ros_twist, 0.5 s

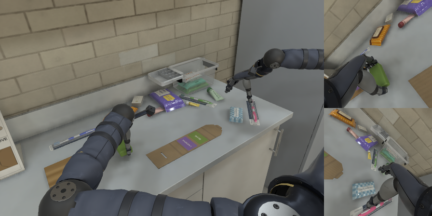R 568 -277 114, 6 1 -100, 99 12 6, 96, tips 15 -12 123, 21 106 124, 4 106 125, -13 107 122, -28 104 102. L 632 255 51, 0 0 -100, -100 4 0, 73, tips 16 -4 125, 21 -92 125, 4 -92 125, -13 -92 122, -27 -90 109. Base. Camera -9 444 600, 74 -42 -52, -53 -85 -6

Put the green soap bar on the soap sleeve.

right_twist: {linear: {x: 0.000, y: 0.000, z: 0.000}, angular: {x: 0.00, y: 0.00, z: 0.00}}
right_gripper: {position: 0.096}
right_thumb: {thumb_x: 0.000, thumb_y: 0.000, thumb_z: 0.000}
right_index: {index_x: 0.000, index_y: 0.000, index_z: 0.000}
right_middle: {middle_x: 0.000, middle_y: 0.000, middle_z: 0.000}
right_ring: {ring_x: 0.000, ring_y: 0.000, ring_z: 0.000}
right_little: {little_x: 0.000, little_y: 0.000, little_z: 0.000}
left_twist: {linear: {x: -0.050, y: -0.183, z: 0.038}, angular: {x: -0.01, y: 0.00, z: 0.04}}
left_gripper: {position: 0.058}
left_thumb: {thumb_x: -0.003, thumb_y: -0.001, thumb_z: -0.001}
left_index: {index_x: 0.000, index_y: -0.002, index_z: 0.001}
left_middle: {middle_x: 0.000, middle_y: 0.000, middle_z: 0.000}
left_ring: {ring_x: 0.000, ring_y: 0.000, ring_z: 0.000}
left_little: {little_x: 0.000, little_y: 0.000, little_z: 0.000}
cmd_vel: {linear: {x: 0.000, y: 0.000}, angular: {z: 0.000}}
